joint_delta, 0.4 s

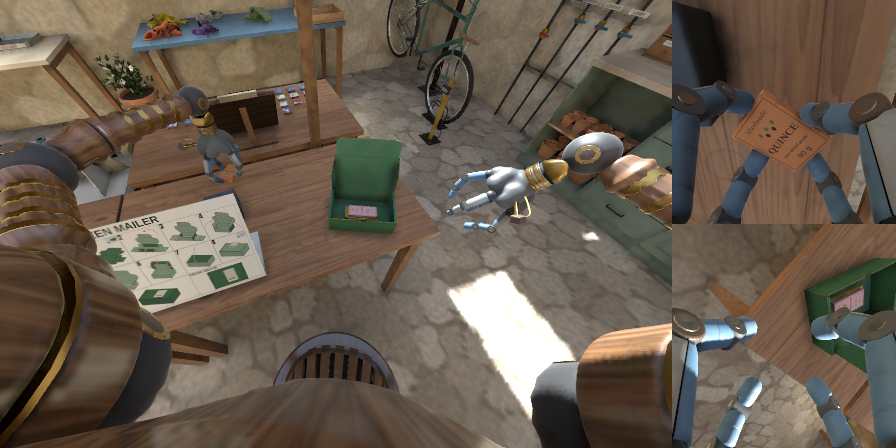R joints 84 83 -91 120 104 -70 2, 566 -333 999, 12 48 -87, 84 42 35, 80, tips 0 -50 179, 50 0 179, 0 50 179, -49 0 179. L joints 57 87 -99 73 89 -80 -92, 762 518 899, 0 0 -100, 32 95 0, 54, tips 0 36 178, 52 0 178, 0 -38 178, -48 0 178. Torso joints 308. Base. Camera 108 7 1540, 56 6 -83, 10 -99 0

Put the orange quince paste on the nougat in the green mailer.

R500500500500500500500499t500500500i500500500m500500500r500500500 L503504503511501495513485t500489496i482500495m500516493r518502495 B500500500
